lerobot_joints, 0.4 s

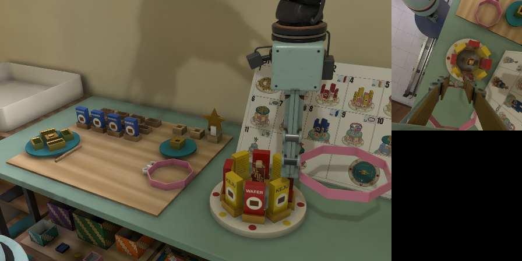R joints 42 22 118 -1 39 33, 497 -423 162, 1 -2 -100, 97 26 0, 47. Torso joints 19. Camera -140 -580 551, 77 45 -45, 49 -87 -4
{"j1.pos": 41.9, "j2.pos": 22.1, "j3.pos": 117.9, "j4.pos": -0.8, "j5.pos": 38.8, "j6.pos": 33.5, "grip.pos": 27, "t1.pos": 18.6}

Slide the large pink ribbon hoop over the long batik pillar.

{"j1.pos": 34.4, "j2.pos": 17.8, "j3.pos": 124.6, "j4.pos": -0.1, "j5.pos": 37.2, "j6.pos": 40.4, "grip.pos": 25, "t1.pos": 18.6}
